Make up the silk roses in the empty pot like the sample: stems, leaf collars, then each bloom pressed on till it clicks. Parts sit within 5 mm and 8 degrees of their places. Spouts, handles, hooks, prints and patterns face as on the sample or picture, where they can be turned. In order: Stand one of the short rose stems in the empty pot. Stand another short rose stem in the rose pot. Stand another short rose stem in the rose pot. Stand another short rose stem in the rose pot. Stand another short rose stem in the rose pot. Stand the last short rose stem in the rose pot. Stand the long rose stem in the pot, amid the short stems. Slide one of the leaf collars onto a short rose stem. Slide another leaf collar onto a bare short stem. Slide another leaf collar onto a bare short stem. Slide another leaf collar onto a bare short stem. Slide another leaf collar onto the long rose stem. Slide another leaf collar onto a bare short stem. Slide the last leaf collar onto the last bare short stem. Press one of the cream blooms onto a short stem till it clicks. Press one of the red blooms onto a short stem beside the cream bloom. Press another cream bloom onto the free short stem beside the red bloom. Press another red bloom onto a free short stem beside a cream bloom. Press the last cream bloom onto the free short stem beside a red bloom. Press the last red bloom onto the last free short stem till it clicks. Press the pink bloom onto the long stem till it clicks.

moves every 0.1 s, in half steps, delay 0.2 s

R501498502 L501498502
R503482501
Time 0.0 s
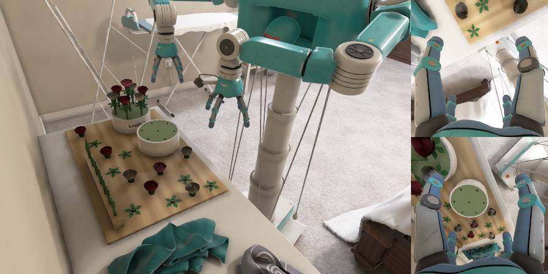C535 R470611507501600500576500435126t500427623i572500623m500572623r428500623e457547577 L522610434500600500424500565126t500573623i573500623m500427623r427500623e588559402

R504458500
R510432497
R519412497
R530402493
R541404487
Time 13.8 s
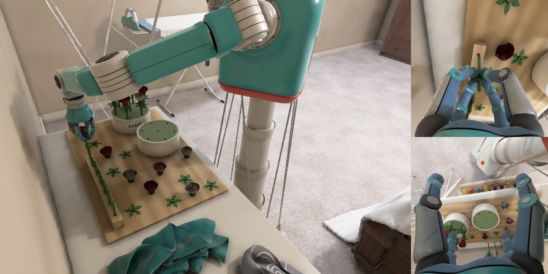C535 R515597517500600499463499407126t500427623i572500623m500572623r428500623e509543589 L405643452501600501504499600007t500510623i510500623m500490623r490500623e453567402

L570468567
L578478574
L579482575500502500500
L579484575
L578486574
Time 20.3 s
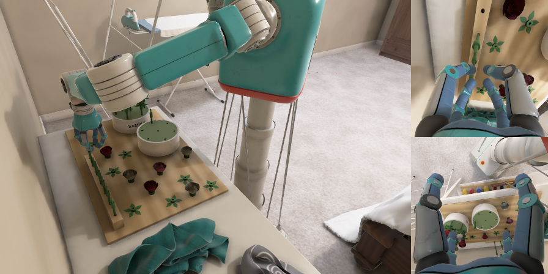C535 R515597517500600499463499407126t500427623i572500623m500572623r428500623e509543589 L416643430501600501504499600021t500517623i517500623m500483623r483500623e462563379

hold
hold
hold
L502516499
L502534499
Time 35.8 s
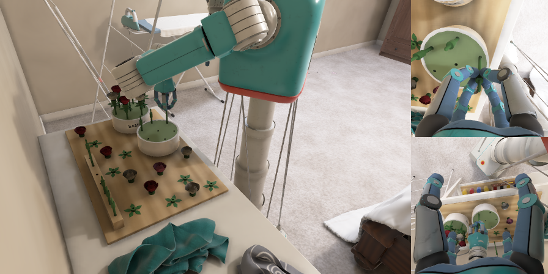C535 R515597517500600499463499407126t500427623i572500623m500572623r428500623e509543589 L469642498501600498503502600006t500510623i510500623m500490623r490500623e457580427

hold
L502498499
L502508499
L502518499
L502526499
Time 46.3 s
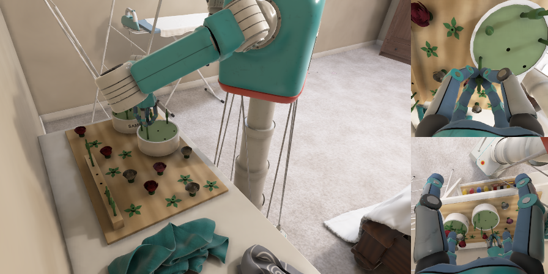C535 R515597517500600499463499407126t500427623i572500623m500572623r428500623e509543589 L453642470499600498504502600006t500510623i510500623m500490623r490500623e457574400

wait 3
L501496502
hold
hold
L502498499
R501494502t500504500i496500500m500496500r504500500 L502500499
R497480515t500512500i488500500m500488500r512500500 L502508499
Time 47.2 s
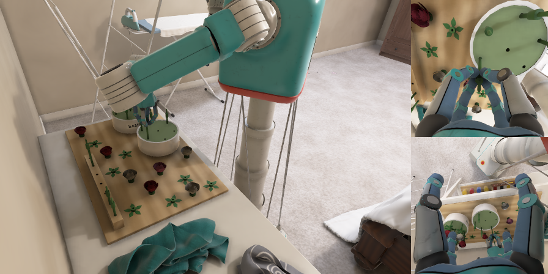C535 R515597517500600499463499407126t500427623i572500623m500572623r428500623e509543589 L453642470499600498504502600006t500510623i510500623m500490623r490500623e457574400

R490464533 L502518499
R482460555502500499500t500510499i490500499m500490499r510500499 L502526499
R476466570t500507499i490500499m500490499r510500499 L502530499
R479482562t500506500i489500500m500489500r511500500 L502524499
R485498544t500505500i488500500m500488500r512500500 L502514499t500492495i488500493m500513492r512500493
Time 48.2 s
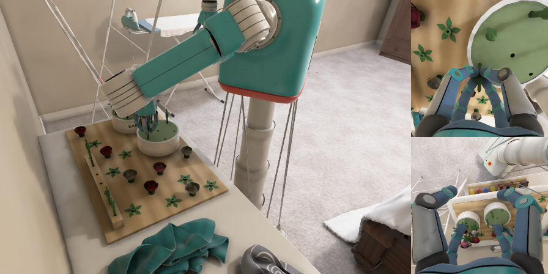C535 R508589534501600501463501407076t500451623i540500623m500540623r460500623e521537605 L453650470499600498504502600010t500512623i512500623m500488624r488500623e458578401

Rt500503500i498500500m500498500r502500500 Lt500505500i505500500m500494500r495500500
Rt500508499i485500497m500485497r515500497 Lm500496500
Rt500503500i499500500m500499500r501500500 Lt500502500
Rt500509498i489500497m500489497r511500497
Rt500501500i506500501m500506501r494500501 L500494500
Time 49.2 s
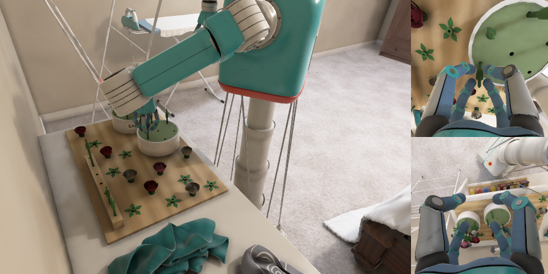C535 R508589534501600501463501407060t500463623i536500623m500536623r464500623e521537605 L453646470499600498504502600021t500517623i517500623m500483624r483500623e458576400

L494436467
L486448437
L482470412
L477488399
L475502395502502499500
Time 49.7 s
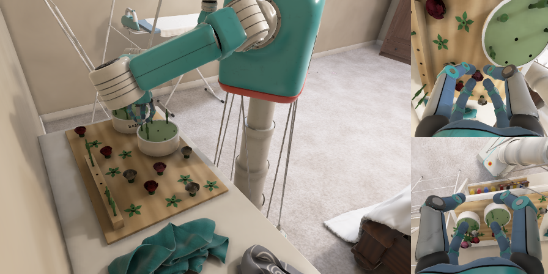C535 R508589534501600501463501407060t500463623i536500623m500536623r464500623e521537605 L450633458499600498504502600021t500517623i517500623m500483624r483500623e458566387

L476510397
L478516400
L477520399
L477522399
L478524400502500499500
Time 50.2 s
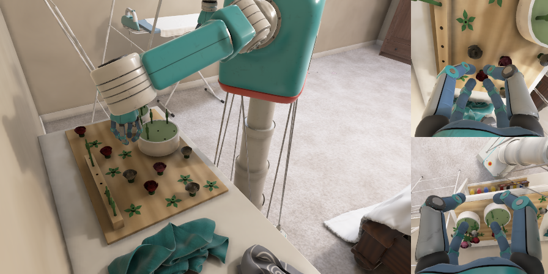C535 R508589534501600501463501407060t500463623i536500623m500536623r464500623e521537605 L443637430499600499505501600021t500517623i517500623m500483624r483500623e469556367

L476526401
L478524405500502500500
L480522413
L484518432
L489512451
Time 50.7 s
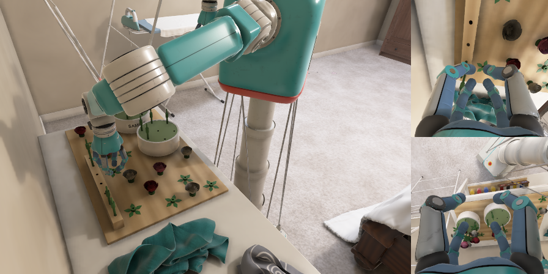C535 R508589534501600501463501407060t500463623i536500623m500536623r464500623e521537605 L437644404500600500506500600021t500517623i517500623m500483624r483500623e478551358

L496504475
hold
hold
L502516499
L502534499502500499500e493518508
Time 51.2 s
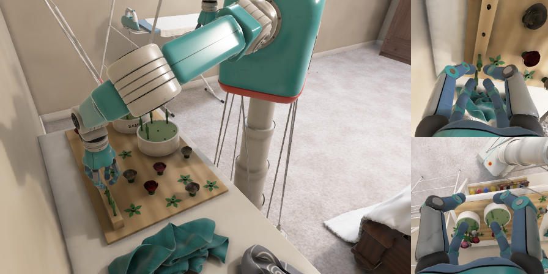C535 R508589534501600501463501407060t500463623i536500623m500536623r464500623e521537605 L435646397500600500506500600021t500517623i517500623m500483624r483500623e479550357

L502542499
L501540497
L504532498
L502520499
hold
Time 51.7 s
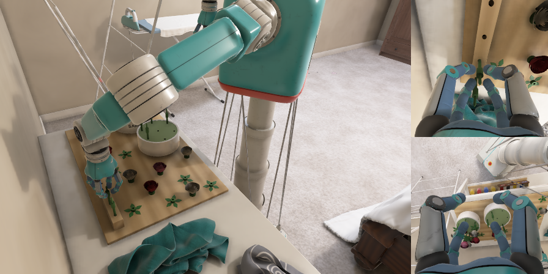C535 R508589534501600501463501407060t500463623i536500623m500536623r464500623e521537605 L436656397501600501506499600021t500517623i517500623m500483624r483500623e478555359

hold
Lt500496500i495500500m500505500r504500500
Lt500495500m500506499r505500500
Lt500495500i494500500m500506499r505500500
Lt500495500i494500500m500506500r505500500
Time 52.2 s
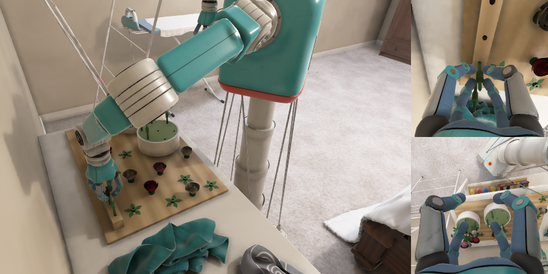C535 R508589534501600501463501407060t500463623i536500623m500536623r464500623e521537605 L436658397500600501506499600015t500514623i515500624m500486624r485500623e478557360

Lt500495500i494500500m500505500r505500500
Lt500499500i498500500m500501500r505500500
Lt500497498i495500497m500505497r504500498
Lt500492495i488500493m500512493r510500494
Lt500489494i483500490m500516491r514500491
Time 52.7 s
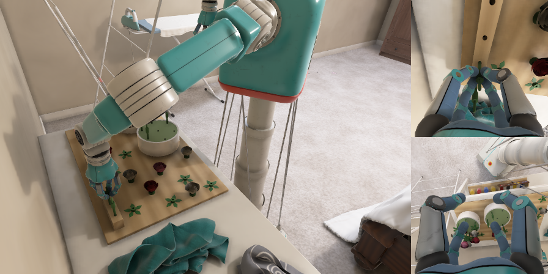C535 R508589534501600501463501407060t500463623i536500623m500536623r464500623e521537605 L436658397500600501506499600009t500512624i511500624m500489624r489500624e478557360

Lt500491495i487500493m500513493r512500493
Lr511500494
L503490501t500492496
L503480501
L500466500
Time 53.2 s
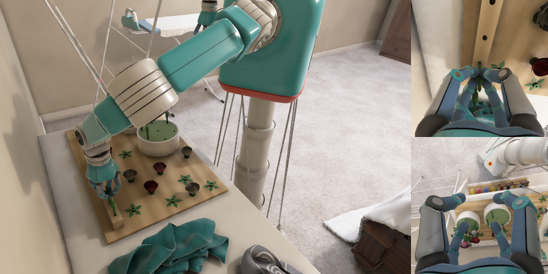C535 R508589534501600501463501407060t500463623i536500623m500536623r464500623e521537605 L436657397501600501506499600007t500510623i510500623m500490623r490500623e478557359

L500458500
L502452499
L504450503
L510452519
L520460541
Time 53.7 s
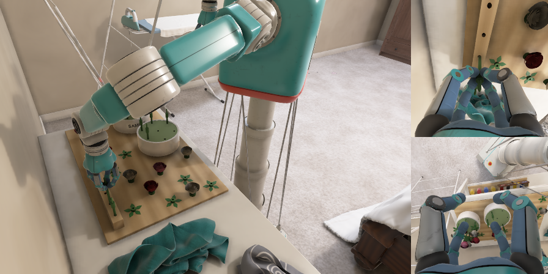C535 R508589534501600501463501407060t500463623i536500623m500536623r464500623e521537605 L436646397500600501506499600007t500510623i510500623m500490623r490500623e479549357

L532466564
L539474581
L544478590
L544482590
L542484591
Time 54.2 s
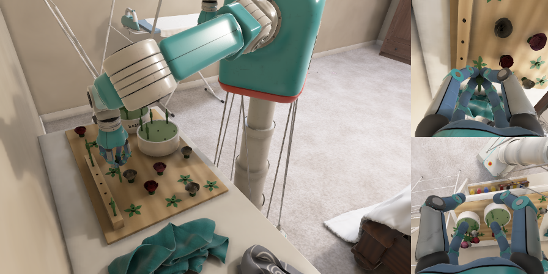C535 R508589534501600501463501407060t500463623i536500623m500536623r464500623e521537605 L444638415500600501506499600007t500510623i510500623m500490623r490500623e476550359

L545488592
L545488592e462538548
L544490590
L543492588500502500500
L545492592
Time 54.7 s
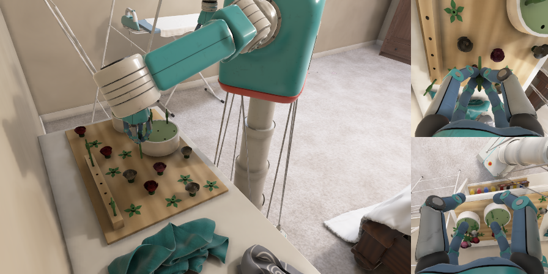C535 R508589534501600501463501407060t500463623i536500623m500536623r464500623e521537605 L455635438500600501506499600007t500510623i510500623m500490623r490500623e469558368

L545494592
L545496592
L544498590
L543498588
L541500585
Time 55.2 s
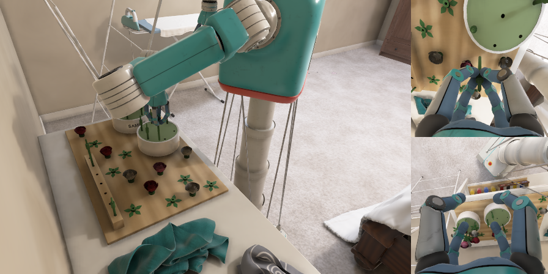C535 R508589534501600501463501407060t500463623i536500623m500536623r464500623e521537605 L468634465500600501507499600007t500510623i510500623m500490623r490500623e459573393

L538502579
L531502561
L523502542
L513502520
hold
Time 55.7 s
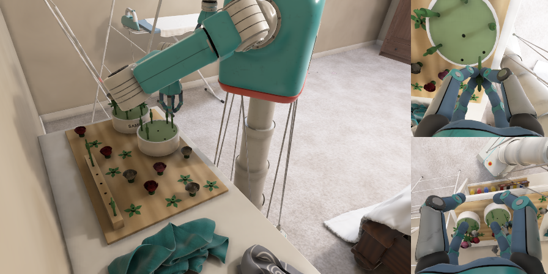C535 R508589534501600501463501407060t500463623i536500623m500536623r464500623e521537605 L477635484500600500507500600007t500510623i510500623m500490623r490500623e457580413

hold
hold
hold
L500506500
L500516500499500503500
L502518499
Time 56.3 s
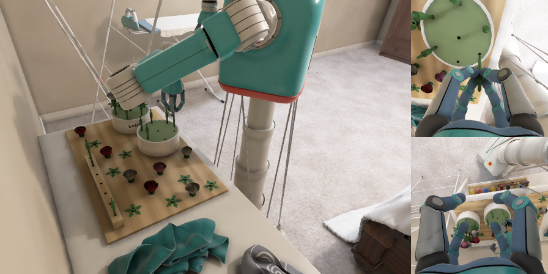C535 R508589534501600501463501407060t500463623i536500623m500536623r464500623e521537605 L477636485500600501507499600007t500510623i510500623m500490623r490500623e458581414

L502514499
L502516499
L502516499
L502508499
L502500499
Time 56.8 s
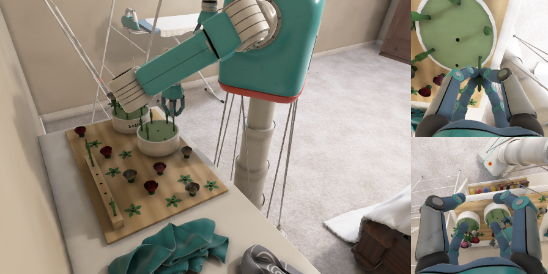C535 R508589534501600501463501407060t500463623i536500623m500536623r464500623e521537605 L477641485499600500507500600007t500510623i510500623m500490623r490500623e459583414

L502498499
hold
L502500499m501512494
L502508499
L500518500
L500526500
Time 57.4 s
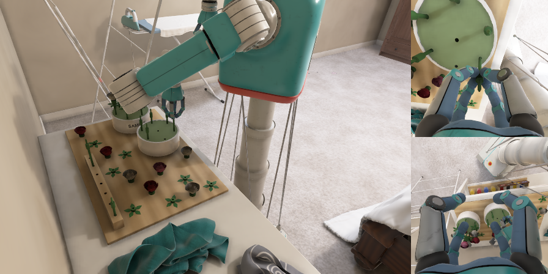C535 R508589534501600501463501407060t500463623i536500623m500536623r464500623e521537605 L477643484499600500507500600007t500510623i510500623m500490623r490500623e459583414

L502530499
L502524499
L502514499t500494497i490500495m501509495r509500495
L502506499t500498499i497500499m500503499r503500499
Lt500501500i501500500m500499500r499500500
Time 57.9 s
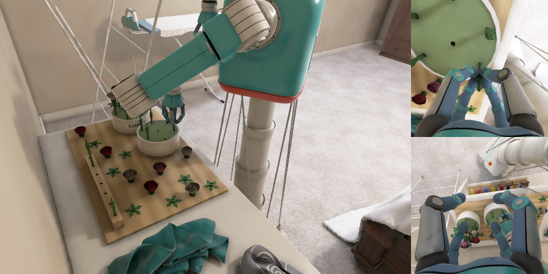C535 R508589534501600501463501407060t500463623i536500623m500536623r464500623e521537605 L477650485499600500507500600007t500510623i510500624m500490623r490500623e461586414

Lt500502500i502500500m500498500r498500500
Lt500503500i503500500m500497500r497500500
Lt500504500i504500500m500496500r496500500
Lt500505500i506500500m500495500r495500500
Lt500503500i504500500
Lr498500500
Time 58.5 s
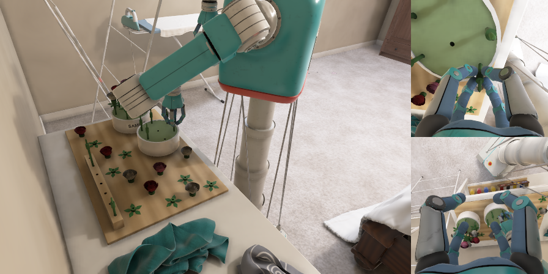C535 R508589534501600501463501407060t500463623i536500623m500536623r464500623e521537605 L477650485499600500507500600015t500515623i514500624m500486624r486500623e461586414

hold
L502496499
L502488499
L500476500
L500464500
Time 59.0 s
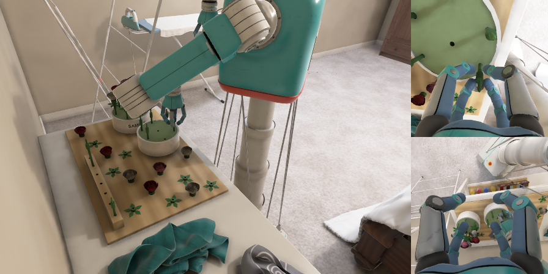C535 R508589534501600501463501407060t500463623i536500623m500536623r464500623e521537605 L477650485499600500507500600020t500517623i517500624m500483624r483500623e461586414

L501454497
L495442482
L488438461
L476450431
L468468408
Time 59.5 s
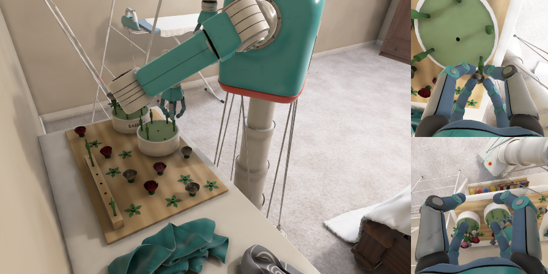C535 R508589534501600501463501407060t500463623i536500623m500536623r464500623e521537605 L476638482499600500507500600021t500517623i517500624m500483624r483500623e458579410

L467486397
L466496395
L464504396499498498500
L464508396
L464510396
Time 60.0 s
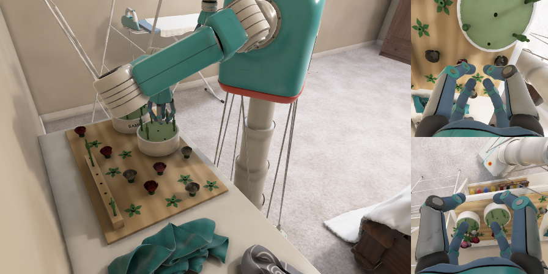C535 R508589534501600501463501407060t500463623i536500623m500536623r464500623e521537605 L467633456499600500506500600021t500517623i517500624m500483624r483500623e462567382

L464512396
L464514396500498500500
L465516398
L464518396
L466520400
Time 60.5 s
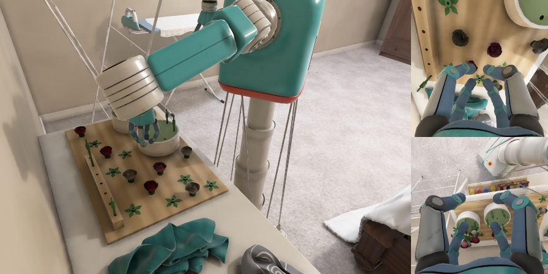C535 R508589534501600501463501407060t500463623i536500623m500536623r464500623e521537605 L458637431500600500505500600021t500517623i517500624m500483624r483500623e472556364

L466520400500498500500
L465520398
L466518403e517472486
L468518408
L474512427
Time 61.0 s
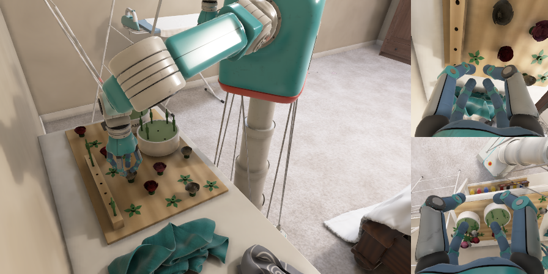C535 R508589534501600501463501407060t500463623i536500623m500536623r464500623e521537605 L447643401500600501504499600021t500517623i517500624m500483624r483500623e483544354

L484508449
L493502474
hold
hold
hold
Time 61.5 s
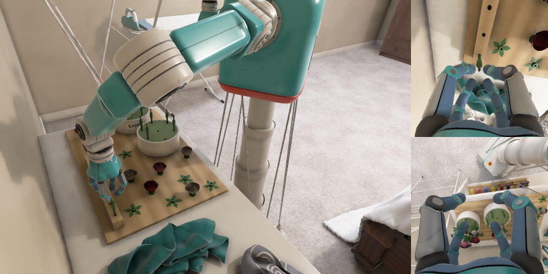C535 R508589534501600501463501407060t500463623i536500623m500536623r464500623e521537605 L442646386500600501504499600021t500517623i517500624m500483624r483500623e484543353

L500498500
L500500500
L503516501
L503532501
L502542499
L502542499
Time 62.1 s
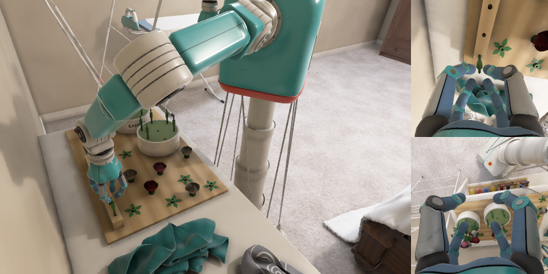C535 R508589534501600501463501407060t500463623i536500623m500536623r464500623e521537605 L442650386500600501504499600021t500517623i517500624m500483624r483500623e483546354

L502532499
L502518499
L500508500
hold
hold
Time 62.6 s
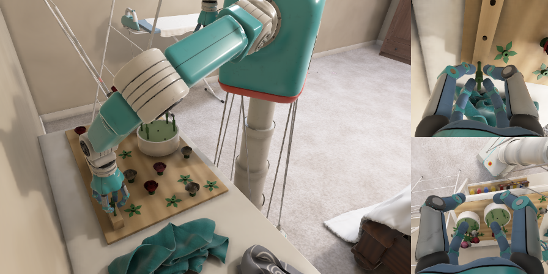C535 R508589534501600501463501407060t500463623i536500623m500536623r464500623e521537605 L442658386500600501504499600021t500517623i517500624m500483624r483500623e482552355

Lt500495500i494500500m500505500r504500500
Lm500506500r505500500
L502496499t500494500i493500499m500506500r505500500
Lt500494500i493500499m500507499r506500500
Lt500494499i493500499m500507499r506500499
Lt500498499i498500499m500503499r502500499
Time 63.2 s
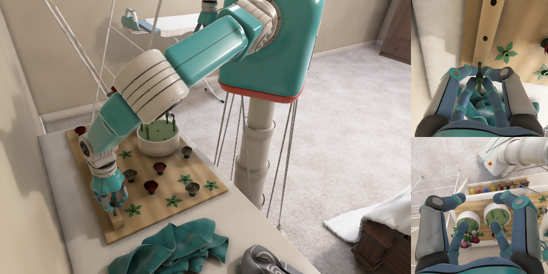C535 R508589534501600501463501407060t500463623i536500623m500536623r464500623e521537605 L442658386500600500504500600011t500512623i512500624m500487624r487500623e482552355

Lt500495496i492500495m500509495r508500495
Lt500490494i486500491m500515491r514500492
Lt500488493i482500489m500518489r517500490
L500490500
L501478502i484500490
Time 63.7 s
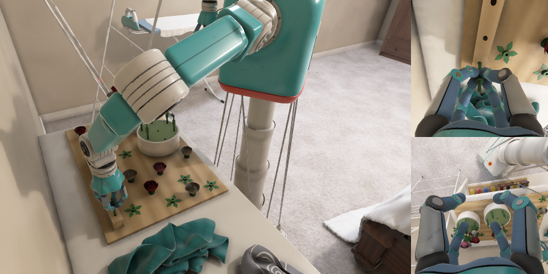C535 R508589534501600501463501407060t500463623i536500623m500536623r464500623e521537605 L442658386500600500504500600007t500510623i510500623m500490624r489500623e482552355

L500466500
L502458499
L502452499
L505450504
L510452522
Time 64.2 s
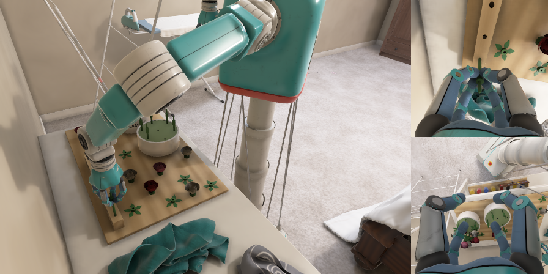C535 R508589534501600501463501407060t500463623i536500623m500536623r464500623e521537605 L442651386500600500504500600006t500510623i509500623m500490623r489500623e484545353

L515456544
L522464570500498500500
L530472589
L532478597
L534482597502498499500
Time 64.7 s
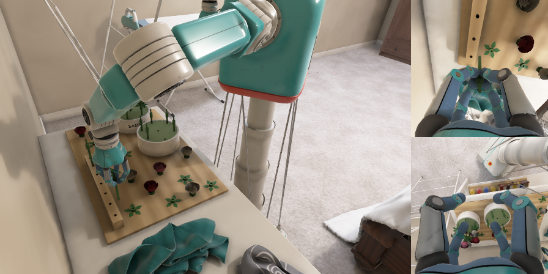C535 R508589534501600501463501407060t500463623i536500623m500536623r464500623e521537605 L446640398500600500503500600006t500510623i509500623m500490623r489500623e483542354

L534486597
L532488597e459542538
L533488598500498500500e453544548
L534490600
L533492598
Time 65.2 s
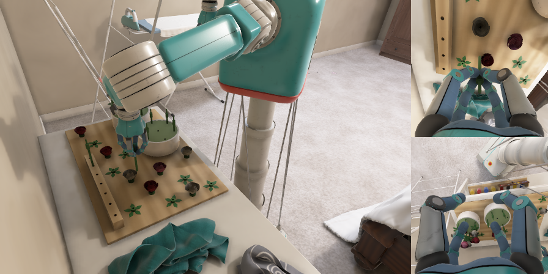C535 R508589534500600501463501407060t500463623i536500623m500536623r464500623e521537605 L455635425500600501502499600006t500510623i509500623m500490623r489500623e473553363

L532494597
L534496597
L534496597500498500500
L532500592
L529502587
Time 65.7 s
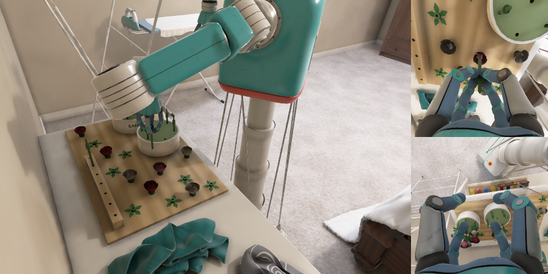C535 R508589534501600501463501407060t500463623i536500623m500536623r464500623e521537605 L464634452500600501501499600006t500510623i509500623m500490623r489500623e462568383

L524502569
L518502545
L510502522
hold
L502498499
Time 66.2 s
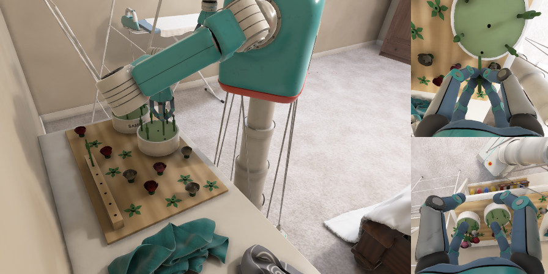C535 R508589534501600501463501407060t500463623i536500623m500536623r464500623e521537605 L470635471500600500501500600006t500510623i509500623m500490623r489500623e458575399

hold
L502500499
L502510499497500499500
L499520498496500497500
L499518498
L502514499
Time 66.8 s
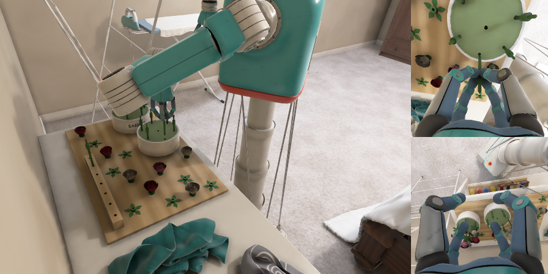C535 R508589534501600501463501407060t500463623i536500623m500536623r464500623e521537605 L470637471501600499501501600006t500510623i509500623m500490623r489500623e458576399

L502516499
L502516499
L502510499
hold
hold
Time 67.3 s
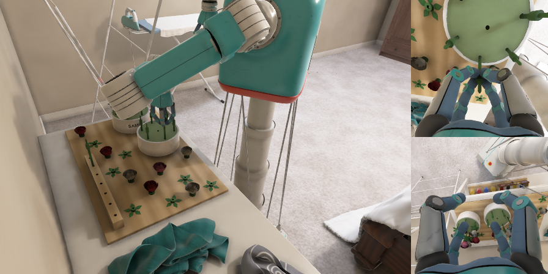C535 R508589534501600501463501407060t500463623i536500623m500536623r464500623e521537605 L469642471501600499501501600006t500510623i509500623m500490623r489500623e459578399

hold
L502508499
L502518499
L502526499
L500528500
